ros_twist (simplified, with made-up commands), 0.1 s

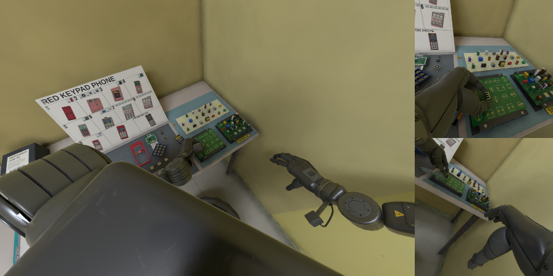R 329 -148 905, 20 23 -95, 63 72 30, 96, tips 15 -12 123, 21 106 124, 4 106 125, -13 107 122, -28 104 102. L 332 198 848, 61 -36 -70, -51 -86 0, 5, tips 15 -33 125, 16 -60 125, 7 -45 63, -10 -43 56, -22 -42 51. Base. Head 26 57. Camera 57 30 1424, 48 24 -85, 44 -90 0

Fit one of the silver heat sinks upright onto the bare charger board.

right_twist: {linear: {x: 0.000, y: 0.000, z: 0.000}, angular: {x: 0.00, y: 0.00, z: 0.00}}
right_gripper: {position: 0.096}
right_thumb: {thumb_x: 0.000, thumb_y: 0.000, thumb_z: 0.000}
right_index: {index_x: 0.000, index_y: 0.000, index_z: 0.000}
right_middle: {middle_x: 0.000, middle_y: 0.000, middle_z: 0.000}
right_ring: {ring_x: 0.000, ring_y: 0.000, ring_z: 0.000}
right_little: {little_x: 0.000, little_y: 0.000, little_z: 0.000}
left_twist: {linear: {x: -0.007, y: -0.003, z: -0.015}, angular: {x: -0.03, y: 0.07, z: 0.09}}
left_gripper: {position: 0.000}
left_thumb: {thumb_x: 0.000, thumb_y: 0.000, thumb_z: 0.000}
left_index: {index_x: 0.000, index_y: 0.000, index_z: 0.000}
left_middle: {middle_x: 0.000, middle_y: 0.000, middle_z: 0.000}
left_ring: {ring_x: 0.000, ring_y: 0.000, ring_z: 0.000}
left_little: {little_x: 0.000, little_y: 0.000, little_z: 0.000}
cmd_vel: {linear: {x: 0.000, y: 0.000}, angular: {z: 0.00}}
head: {pan: 0.00, tilt: 0.00}
